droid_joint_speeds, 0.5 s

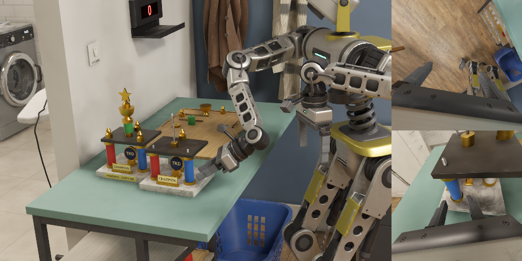R joints 84 -10 -126 79 -140 86 131, 519 14 60, 78 -31 -54, -37 -93 0, 46. L joints 122 88 -111 128 98 -98 40, 308 350 229, 0 0 -100, 0 -100 0, 110. Torso joints 411. Base. Camera 937 1616 793, -23 -91 -34, -96 26 -5

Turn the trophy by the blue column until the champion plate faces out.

[-0.01, 0.02, -0.03, -0.06, -0.03, -0.07, -0.04, 0.59, 0.00, 0.00, 0.00, 0.00, 0.00, 0.00, 0.00, 0.00, 0.000, 0.000, 0.000, 0.000]
